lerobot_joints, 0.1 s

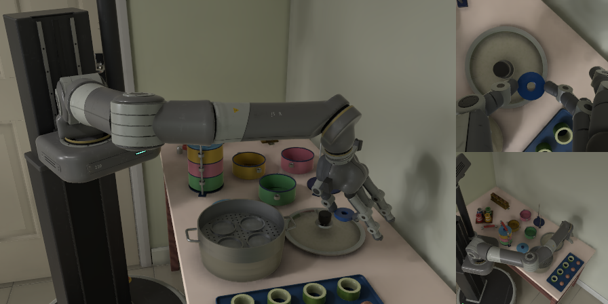R joints 15 80 83 81 134 -81 -102, 631 371 110, -3 33 -94, 99 13 1, 42, tips 0 -35 176, 30 99 175, 0 30 177, -30 97 176. Torso joints 732. Base. Camera 1144 -460 707, -68 60 -43, 66 75 -1
{"j1.pos": 14.7, "j2.pos": 80.1, "j3.pos": 83.1, "j4.pos": 80.9, "j5.pos": 134.4, "j6.pos": -81.1, "j7.pos": -101.7, "grip.pos": 27, "thumb_x.pos": 0.0, "thumb_y.pos": -35.0, "thumb_z.pos": 175.7, "index_x.pos": 30.3, "index_y.pos": 98.8, "index_z.pos": 174.9, "middle_x.pos": 0.0, "middle_y.pos": 30.0, "middle_z.pos": 177.5, "ring_x.pos": -30.3, "ring_y.pos": 97.2, "ring_z.pos": 175.7, "t1.pos": 731.6, "forward.pos": 0.0, "left.pos": 0.0, "turn_left.pos": 0.0}

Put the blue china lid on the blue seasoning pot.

{"j1.pos": 17.0, "j2.pos": 78.1, "j3.pos": 83.7, "j4.pos": 89.8, "j5.pos": 134.7, "j6.pos": -79.7, "j7.pos": -99.9, "grip.pos": 18, "thumb_x.pos": 0.0, "thumb_y.pos": -25.5, "thumb_z.pos": 172.8, "index_x.pos": 30.3, "index_y.pos": 98.3, "index_z.pos": 175.2, "middle_x.pos": 0.0, "middle_y.pos": 15.6, "middle_z.pos": 173.6, "ring_x.pos": -30.3, "ring_y.pos": 96.6, "ring_z.pos": 176.0, "t1.pos": 731.6, "forward.pos": 0.2, "left.pos": 0.0, "turn_left.pos": 0.0}
